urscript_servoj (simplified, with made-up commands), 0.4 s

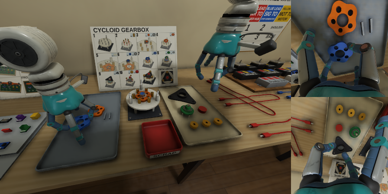R joints 74 68 -79 114 87 -76 2, 418 -274 137, 1 1 -100, 51 86 1, 24, tips 0 -20 123, 96 0 108, 0 18 123, -96 0 108. L joints 62 44 -78 108 -111 79 11, 390 160 32, 0 0 -100, 41 -91 0, 52, tips 0 32 122, 75 0 122, 0 -33 122, -76 0 122. Torso joints 460. Base. Head -10 38. Camera 161 -15 286, 77 -14 -62, -18 -98 0
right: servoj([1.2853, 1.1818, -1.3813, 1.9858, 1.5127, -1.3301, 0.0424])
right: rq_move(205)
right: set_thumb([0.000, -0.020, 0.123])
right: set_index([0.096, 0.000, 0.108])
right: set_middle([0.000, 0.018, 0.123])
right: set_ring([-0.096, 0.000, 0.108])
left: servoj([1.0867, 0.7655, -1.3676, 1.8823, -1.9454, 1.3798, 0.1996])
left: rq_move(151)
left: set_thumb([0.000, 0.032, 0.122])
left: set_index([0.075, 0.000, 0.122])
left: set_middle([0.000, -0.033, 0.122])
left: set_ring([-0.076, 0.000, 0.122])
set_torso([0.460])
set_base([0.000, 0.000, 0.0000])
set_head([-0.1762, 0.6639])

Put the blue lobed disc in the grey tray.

right: rq_move(255)
right: set_thumb([0.000, -0.007, 0.118])
right: set_index([0.092, 0.000, 0.112])
right: set_middle([0.000, 0.001, 0.115])
right: set_ring([-0.092, 0.000, 0.113])
left: servoj([1.0647, 0.7493, -1.3822, 1.8532, -1.9696, 1.3570, 0.1876])
left: rq_move(181)
left: set_thumb([0.000, 0.010, 0.114])
left: set_index([0.076, 0.000, 0.122])
left: set_middle([0.000, -0.001, 0.108])
set_base([0.000, 0.000, 0.0002])
